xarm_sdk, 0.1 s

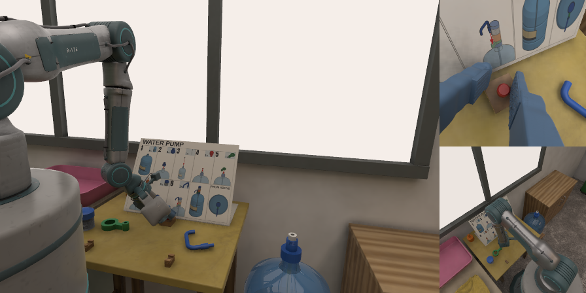R 553 -6 38, 60 -37 -71, -52 -85 0, 30. Base. Camera -159 -501 465, 90 39 -21, 41 -91 3
arm.set_servo_cartesian([552.6, -6.2, 37.9, 179.7, -44.5, -31.3])
arm.set_gripper_position(282)
base.move(0.0, 0.0, 0.0)

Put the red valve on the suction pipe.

arm.set_servo_cartesian([553.5, -5.8, 37.6, 179.7, -44.5, -31.3])
arm.set_gripper_position(121)
